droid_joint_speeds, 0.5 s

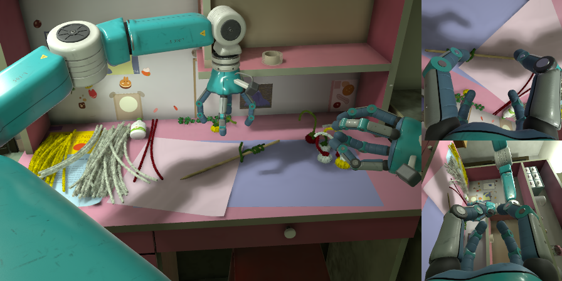R joints 64 40 -24 73 140 -77 -14, 535 -110 259, -21 98 0, 76 17 63, 26, tips 0 -20 124, 20 0 123, 0 20 123, -20 0 123. L joints 106 39 -86 51 -73 92 -113, 620 197 139, -1 0 -100, -84 -55 1, 86, tips 0 49 123, 49 0 123, 0 -49 123, -49 0 123. Torso joints 277. Camera -1 -329 582, 63 58 -52, 67 -74 -2

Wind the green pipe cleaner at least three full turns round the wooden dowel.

done
